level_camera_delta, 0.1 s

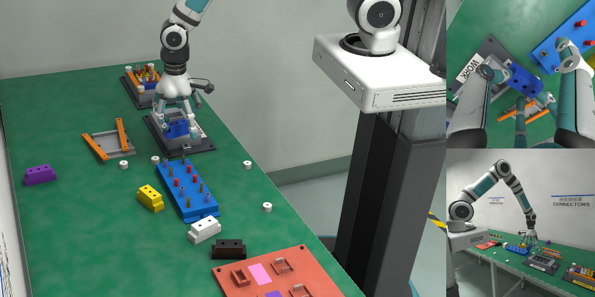R -104 767 1356, 0 100 -1, -96 0 -27, 52, tips 0 -36 147, 90 -29 144, 22 32 147, -16 22 144, -90 -29 144. Base. Camera 884, 2 53 85, 100 -3 0

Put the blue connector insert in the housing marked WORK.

R502501552501513500487t500505498i502499499m498491497r499502501l498499499 B500500500
